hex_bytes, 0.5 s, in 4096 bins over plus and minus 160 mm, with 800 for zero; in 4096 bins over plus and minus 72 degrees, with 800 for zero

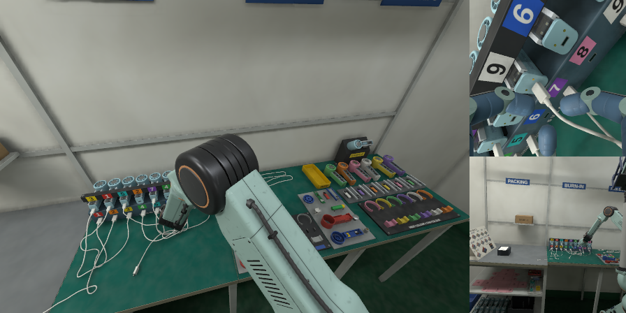R -236 629 534, -20 61 77, 17 79 -58, 28, tips 0 -22 133, 19 11 133, -19 11 132. Base. Camera 731, 0 59 81, 100 0 0

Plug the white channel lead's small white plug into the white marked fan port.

80180B75C806802801CC9800800800800800800800800800800800800
